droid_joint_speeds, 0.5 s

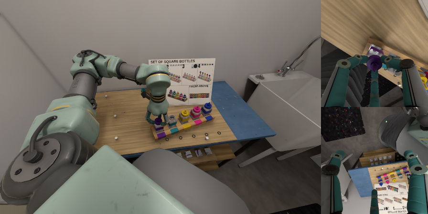R joints -6 138 49 116 -69 115 105, 269 -233 438, 0 0 -100, 0 100 0, 142, tips 0 -82 147, 71 41 147, -71 41 147. L joints 93 53 -91 136 -123 110 67, 348 219 125, 0 0 -100, 94 33 0, 32, tips 0 24 146, 20 -13 146, -21 -11 145. Torso joints 344. Base. Head 32 47. Camera 91 43 558, 57 37 -73, 54 -84 0

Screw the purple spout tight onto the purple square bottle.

[0.00, 0.00, 0.00, 0.00, 0.00, 0.00, 0.00, 0.00, 0.000, 0.000, 0.000, 0.000, 0.000, 0.000, 0.000, 0.000, 0.000, 0.16, 0.00, -0.20, -0.01, 0.11, -0.17, -1.57, 0.88, 0.000, 0.000, 0.000, 0.002, 0.002, 0.002, 0.000, 0.000, 0.000, 0.000, 0.000, 0.000, 0.000, 0.00, 0.00]
